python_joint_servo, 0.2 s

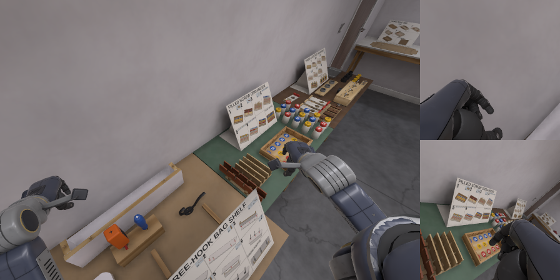R joints 100 48 -95 130 18 -73 42, 425 -343 1219, 25 -9 -96, 91 -33 27, 42, tips 15 8 125, 15 86 126, 6 44 74, -10 40 66, -21 39 59. L joints 42 7 -19 127 4 -82 -1, 435 343 1214, 24 9 -97, -91 -33 -26, 14, tips 15 -27 124, 15 -68 126, 6 -44 74, -10 -40 66, -22 -39 59. Torso joints 842. Base. Camera 110 -16 1706, 69 -14 -71, -20 -98 0
right.servo_j([1.742, 0.836, -1.650, 2.261, 0.316, -1.268, 0.737])
right.gripper.move(0.042)
right.move_thumb(0.015, 0.008, 0.125)
right.move_index(0.015, 0.086, 0.126)
right.move_middle(0.006, 0.044, 0.074)
right.move_ring(-0.010, 0.040, 0.066)
right.move_little(-0.021, 0.039, 0.059)
left.servo_j([0.735, 0.122, -0.323, 2.224, 0.071, -1.434, -0.018])
left.gripper.move(0.014)
left.move_thumb(0.015, -0.027, 0.124)
left.move_index(0.015, -0.068, 0.126)
left.move_middle(0.006, -0.044, 0.074)
left.move_ring(-0.010, -0.040, 0.066)
left.move_little(-0.022, -0.039, 0.059)
torso.move(0.842)
base.move(0.000, 0.000, 0.000)

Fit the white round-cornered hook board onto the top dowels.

right.servo_j([1.739, 0.837, -1.648, 2.259, 0.316, -1.269, 0.738])
right.gripper.move(0.041)
right.move_thumb(0.015, 0.009, 0.125)
right.move_middle(0.006, 0.043, 0.074)
right.move_little(-0.021, 0.039, 0.060)
left.servo_j([0.734, 0.123, -0.324, 2.222, 0.070, -1.434, -0.017])
left.move_thumb(0.015, -0.026, 0.124)
left.move_index(0.014, -0.067, 0.126)
left.move_middle(0.006, -0.043, 0.073)
left.move_little(-0.022, -0.040, 0.059)
base.move(0.017, -0.013, 0.102)
